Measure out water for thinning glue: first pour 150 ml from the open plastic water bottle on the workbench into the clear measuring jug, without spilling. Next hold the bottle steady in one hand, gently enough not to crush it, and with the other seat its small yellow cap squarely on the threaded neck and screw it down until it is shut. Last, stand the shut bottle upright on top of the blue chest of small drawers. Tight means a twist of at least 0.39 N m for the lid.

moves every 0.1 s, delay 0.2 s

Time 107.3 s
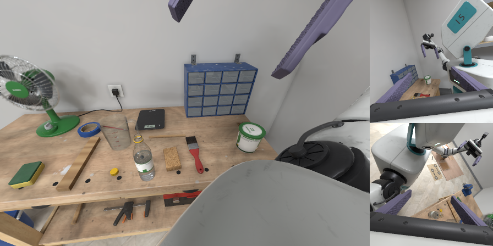C536 R511507294445573460419463545128e600511311 L433502253587507548548506412128e391561186

hold
R499500501499500500500
R495500506496498502500
R487501515491496505500e494508514
R478504526486495507500e490512521
R471510536481494509500e486519528
R464519546477496512500e483528532
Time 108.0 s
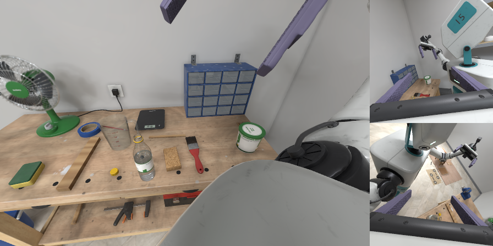C536 R507508298443566451419463545128e599513315 L433502253587507548548506412128e391561186

R459534554475500513500e482536532
R456552559474504512500e482543529
R457572558474508510500e483551524
R462590552476512507500
R470602540480514503500
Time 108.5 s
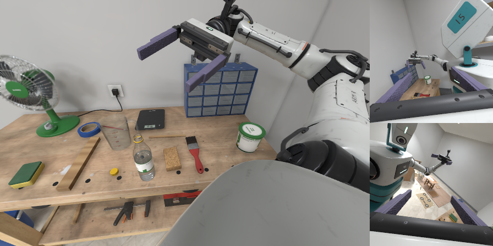C536 R485527326434523429425470560128e590530331 L433502253587507548548506412128e391561186

R478606525483514499500
R487602511487513496500
R495588501490511495500
R500566496494508495500e500521494
R501540495497505496500e500510497
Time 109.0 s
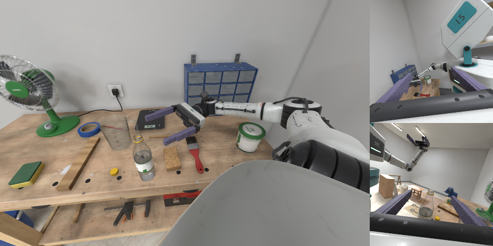C536 R473582341418499443443494582128e584559334 L433502253587507548548506412128e391561185

R500516497e501502499
R500504499e500500500
Re500497501
hold
R499499500500500500496
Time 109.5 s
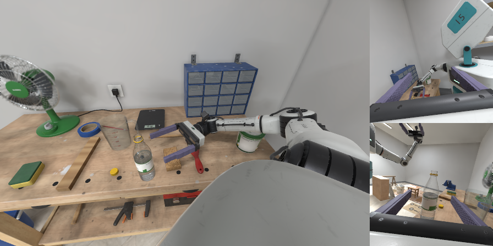C536 R473597340414500448448500586128e584565332 L433502253587507548548506412128e391561186

R496501498
R492504495
R485508491500500500496
R479511487
R474512484500500500496
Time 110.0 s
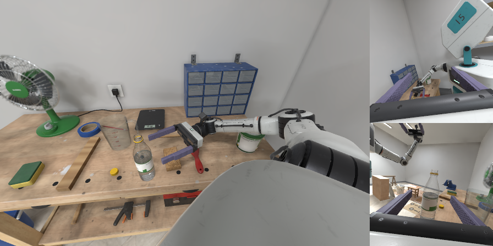C536 R471598338414500448448500586120e583566332 L433502253587507548548506412128e391561186

R472511483
R476507486500500500496
R482504489
R489502493500500499496
R495501497
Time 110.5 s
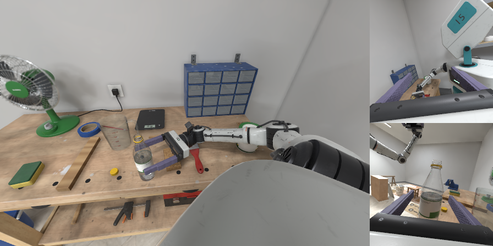C536 R457604330415499448448500585112e577577331 L433502253587507548548506412128e391561186

R498500499500500500496
hold
R500500500500500500496
hold
R501500500500500500496
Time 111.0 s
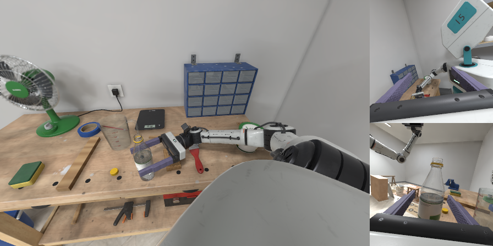C536 R455604328415500448448500585100e575579331 L433502253587507548548506412128e391561186

hold
R500500500500500500496
hold
R500500500500500500496
R500500500
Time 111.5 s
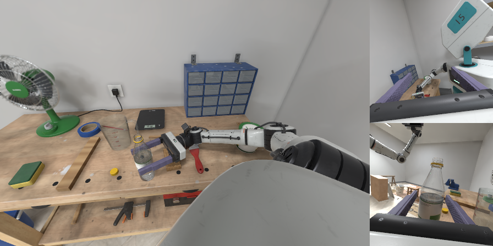C536 R455604328415500448448500585092e575578331 L433502253587507548548506412128e391561186

R500500500500500500496
hold
R500500500500500500496
hold
R500500500500500500496
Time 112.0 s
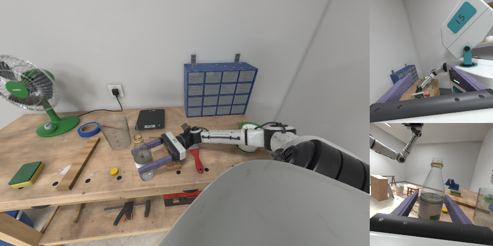C536 R455604328415500448448500585080e575578331 L433502253587507548548506412128e391561186

hold
R500500500500500500496
hold
R500500500500500500496
hold
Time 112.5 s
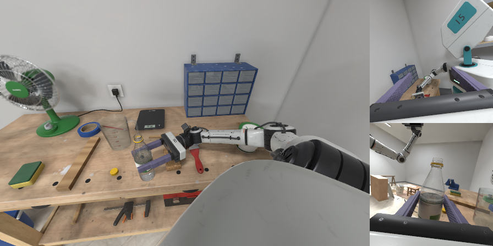C536 R455604328415500448448500585072e575578331 L433502253587507548548506412128e391561186

R500500500500500500496
hold
R500500500500500500496
hold
R500500500500500500496
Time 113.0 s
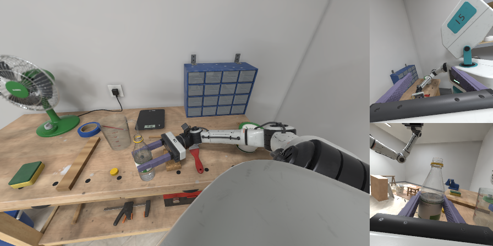C536 R455604328415500448448500585062e575578331 L433502253587507548548506412128e391561186

hold
R500500500500500500496
hold
R500500500500500500496
R500498500500500500505
R500493500
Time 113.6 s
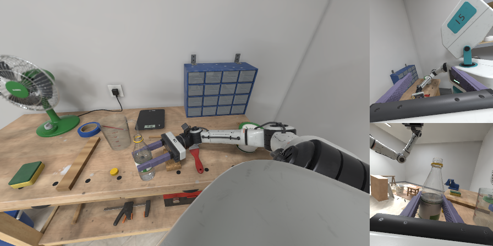C536 R455604328415500448448500585059e575578331 L433502253587507548548506412128e391561186

R500486500
R500479500500500500505
R500477500
R500483500
R500490500
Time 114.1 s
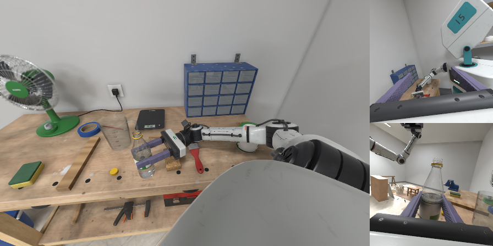C536 R455599328415500448448500585057e577575332 L433502253587507548548506412128e391561186

hold
hold
hold
R501499503503503501500
R504499508505505503500
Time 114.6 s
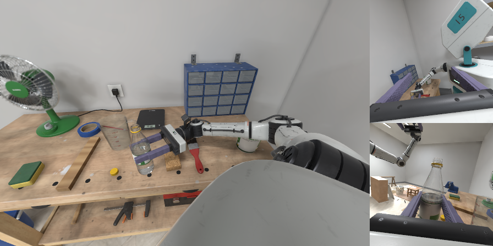C536 R455594328415500448448500585057e578573333 L433502253587507548548506412128e391561186

R507497514507507504500
R509497520509509505500
R512495526511509505500e513486497
R513495532511510504500e511485498
R512495538511510504500e508488499
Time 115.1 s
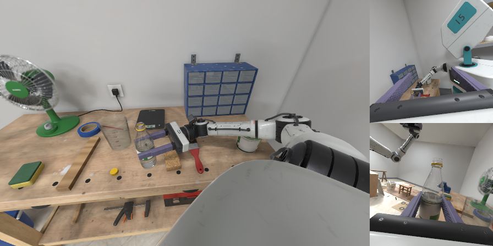C536 R458593334409500458458488590057e583570331 L433502253587507548548506412128e391561186

R510494541510510504500
R507493545511510503500
R504493548511510503500
R498493550511510503500
R493493550511510502500
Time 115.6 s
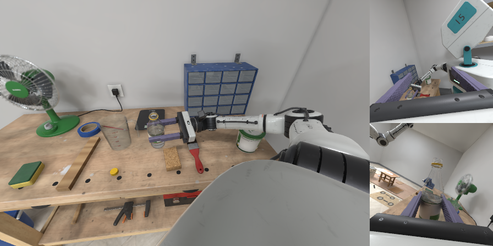C536 R464590356403501476477466591057e586565331 L433502253587507548548506412128e391561185

R487493548512511501500
R483493546512511501500
R478493542511511500500
R474494539511511500500
R472494533512510500500
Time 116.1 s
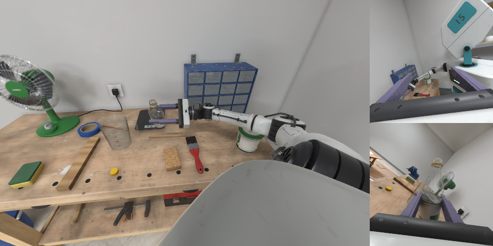C536 R459587383400500495496446584057e577573333 L433502253587507548548506412128e391561186

R471495527512510499500
R471496522512511498500
R472496517512511498500
R475497513511511498500
R477498509511510497500
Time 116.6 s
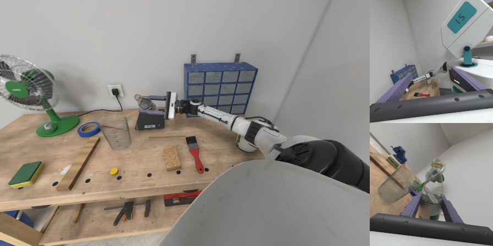C536 R444584401401500514510429569057e562579337 L433502253587507548548506412128e391561185

R481498506512510496500
R486499503511510496500
R491499503511510496500
R495499502511510496500
R498499502511510495500
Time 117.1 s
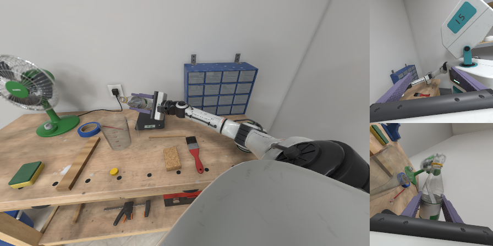C536 R432584406406500534517415550057e555582337 L433502253587507548548506412128e391561185

R501500502511509495500
R502498502510509495500
R502499502509509494500
R501498501506506496500
hold
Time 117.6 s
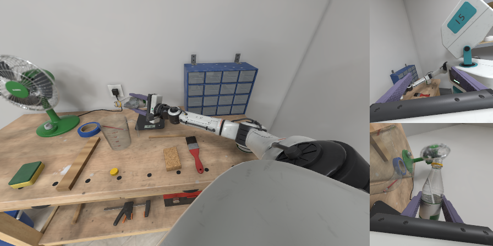C536 R431584407414500551517406528057e555579338 L433502253587507548548506412128e391561185

hold
hold
hold
hold
hold
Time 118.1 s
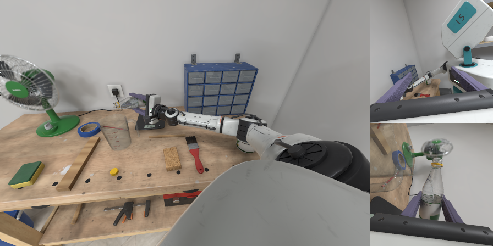C536 R431583408417500556515404522057e556577340 L433502253587507548548506412128e391561185

hold
R500499500
hold
hold
hold
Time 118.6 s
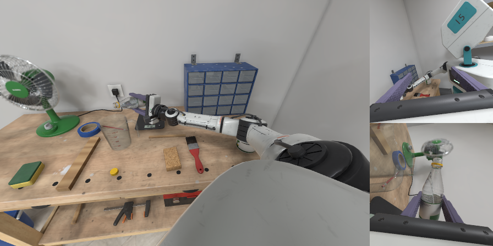C536 R431584408417500556515404523057e556577340 L433502253587507548548506412128e391561186

hold
hold
hold
hold
hold
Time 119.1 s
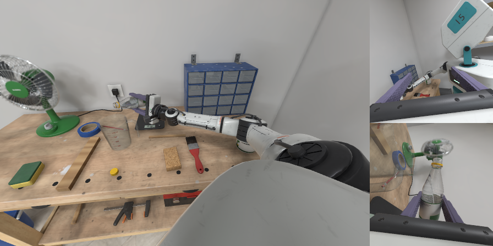C536 R431584408417500556515404523057e556577340 L433502253587507548548506412128e391561185

hold
R500499500505500497500
R500499500508500495500
R501499500509500494500
R501499500509500494500
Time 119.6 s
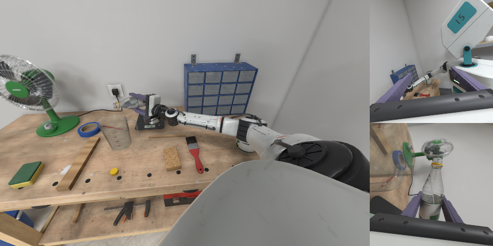C536 R431584408417500556513403520057e555577340 L433502253587507548548506412128e391561185

R500499499506500496500e501493503
R500499500503500498500
hold
R500500500501500499500
R500499499502500499500
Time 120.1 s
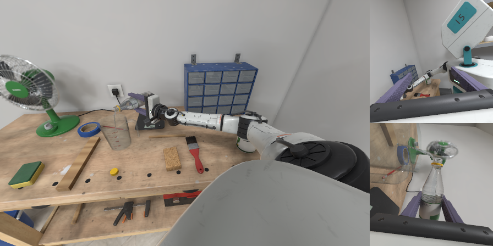C536 R431583408417500556505400507057e556574341 L433502253587507548548506412128e391561185

R500499499502500499500
R500499500502500499500
R500499500502500499500
R500499499501500499500
R500499500501500499500
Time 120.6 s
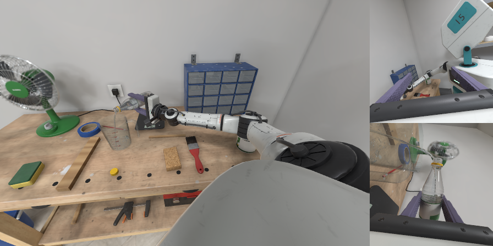C536 R431583408417500556504400505057e556574341 L433502253587507548548506412128e391561186

R501499500502500499500
R500499500502500499500
R500499500502500499500
hold
R500500499501500499500
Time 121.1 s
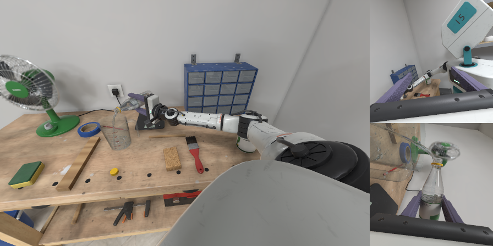C536 R431584408417500556502400502057e556574341 L433502253587507548548506412128e391561185

R500499500502500499500
R500499500502500499500
R500500499501500499500
hold
hold
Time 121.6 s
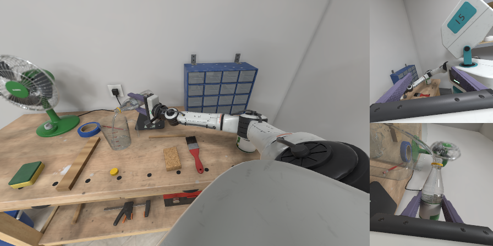C536 R431584408417500555500400499057e556574341 L433502253587507548548506412128e391561186

hold
hold
hold
hold
hold
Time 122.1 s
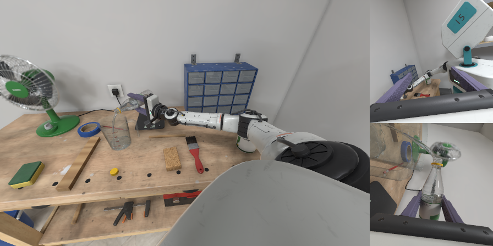C536 R431583408417500556499400499057e556573341 L433502253587507548548506412128e391561186

hold
hold
hold
hold
hold
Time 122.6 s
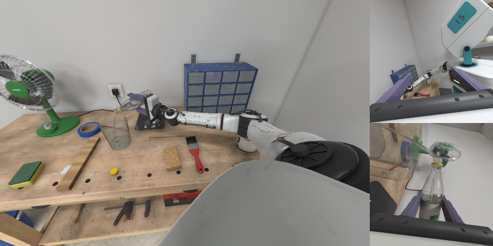C536 R431583408417500556499400499057e556573341 L433502253587507548548506412128e391561186

hold
hold
hold
hold
hold
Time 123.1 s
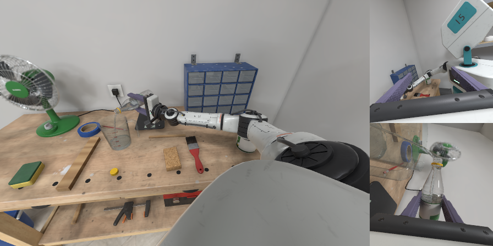C536 R431583408417500556499400499057e556573341 L433502253587507548548506412128e391561186

hold
hold
hold
hold
hold
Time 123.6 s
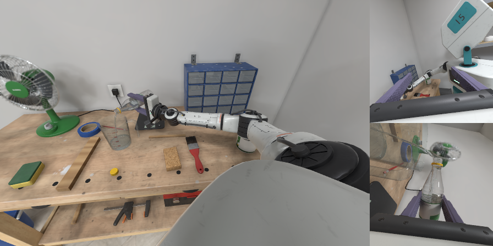C536 R431583408417500556499400499057e556573341 L433502253587507548548506412128e391561186

hold
hold
R500499500498500501500
R500499500495500503500
R500500500492500505500
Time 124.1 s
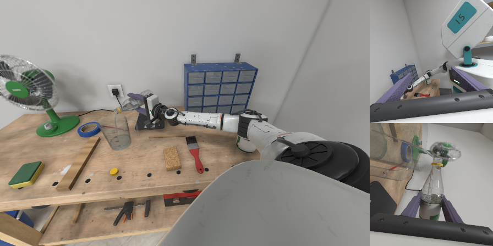C536 R431583408417500556499400499057e556573341 L433502253587507548548506412128e391561186

R500500500490500507500
R500499500490500507500
R500499500491500506500
R500499500493500505500
R501500500496500503500
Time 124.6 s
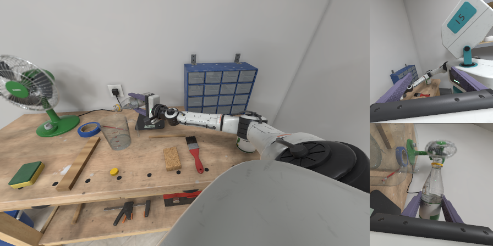C536 R431583408417500555509401514057e556574341 L433502253587507548548506412128e391561186

hold
hold
R499499499500500500500
hold
hold
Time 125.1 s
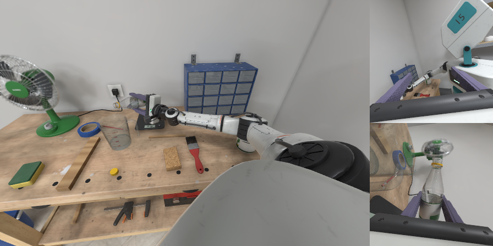C536 R431583408417500555514403522057e556576340 L433502253587507548548506412128e391561186

hold
hold
hold
hold
hold
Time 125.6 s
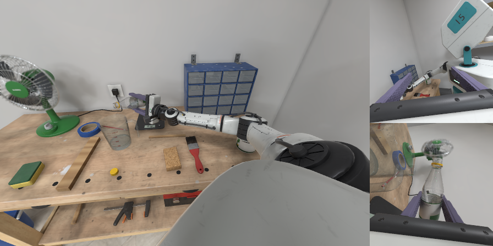C536 R431583408417500555514404522057e556575340 L433502253587507548548506412128e391561186

hold
hold
hold
hold
hold
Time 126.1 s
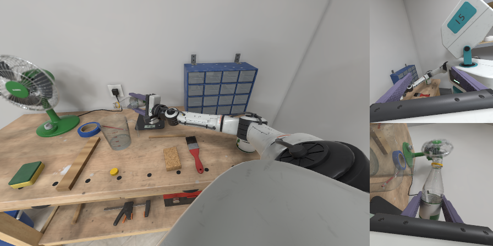C536 R431583408417500555514403522057e556575340 L433502253587507548548506412128e391561186

hold
R501500500499499500500 L500504504499498500496
R502500499496498501500 L500510509497496501491
R503500499493497502500 L500518516494494502500
R503500498490496502500 L500525522492492502487
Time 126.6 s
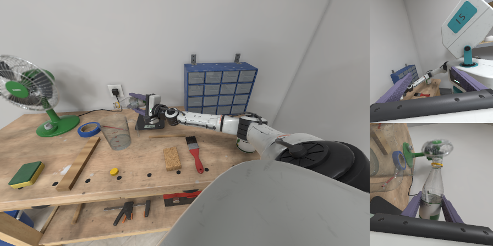C536 R431583408416500555514404523057e556575340 L433502254587507549549505413128e391561185

R504500498488494503500 L499531528490489503500
R505500497487493504500 L498535531488487503496
R505502497486493503500 L499536533488487503500
R505501497485493503500 L499537533488487504496
R505500498485493504500 L498538532488487504500
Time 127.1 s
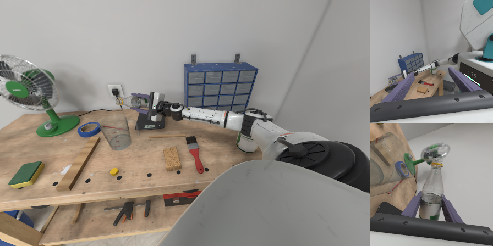C536 R433584407411506546516411543057e559572341 L432517267577520561563494423111e392563182

R505500497486493504500 L498537531488487503495
R505500497486494503500 L498537531488487503500
R505499497486494503500 L498537532488486504496
R505499496486493503500 L498536531488486504500
R505499497485493504500 L498536531489487504496
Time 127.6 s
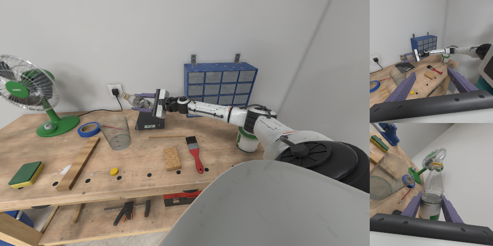C536 R436584405406511531514429569057e561569342 L431538285558540571581482444102e391562183

R505499497485493504500 L498537531488487503500
R505500497486493504500 L498536531488487503495
R506499497486494504500 L498535531488487504500
R506498497485494503500 L498535531488486504496
R505499497485493503500 L498534530489486504500
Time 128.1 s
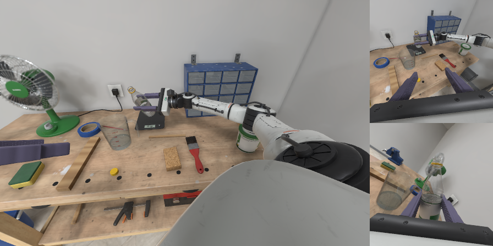C536 R439584403402511514508453588057e560568343 L430559303537560571593478470089e392558193

R505499497486493504500 L498534530489487503496
R505498496486493504500 L498535530488487503500
R506498497486493504500 L498535530488487504495
R505498497487494503500 L499534530488487504500
R504499498489495502500 L499534528488486503496
